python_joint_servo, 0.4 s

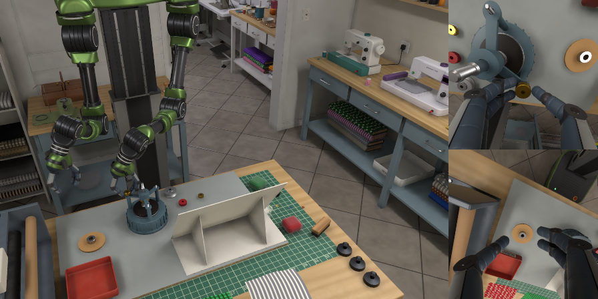R joints 21 3 121 -25 -92 -147, 451 -410 1085, -1 0 -100, -47 88 1, 45, tips 0 -32 145, 12 30 146, -12 30 146. L joints -42 23 79 28 -74 134, 477 -199 1003, 1 1 -100, 5 -100 -1, 25, tips 0 22 145, 12 -19 146, -12 -19 147. Torso joints 780. Base. Camera 1696 -336 1971, -76 35 -55, 42 91 0
right.servo_j([0.358, 0.049, 2.119, -0.442, -1.611, -2.562])
right.gripper.move(0.045)
right.move_thumb(0.000, -0.032, 0.145)
right.move_index(0.012, 0.030, 0.146)
right.move_middle(-0.012, 0.030, 0.146)
left.servo_j([-0.732, 0.402, 1.384, 0.484, -1.292, 2.330])
left.gripper.move(0.025)
left.move_thumb(0.000, 0.022, 0.145)
left.move_index(0.012, -0.019, 0.146)
left.move_middle(-0.012, -0.019, 0.147)
torso.move(0.780)
base.move(0.000, 0.000, 0.000)

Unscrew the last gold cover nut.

right.servo_j([0.359, 0.048, 2.120, -0.441, -1.611, -2.563])
left.servo_j([-0.697, 0.593, 1.076, 0.695, -1.793, 1.448])
left.gripper.move(0.019)
left.move_thumb(0.000, 0.020, 0.146)
left.move_index(0.012, -0.016, 0.146)
left.move_middle(-0.012, -0.016, 0.147)
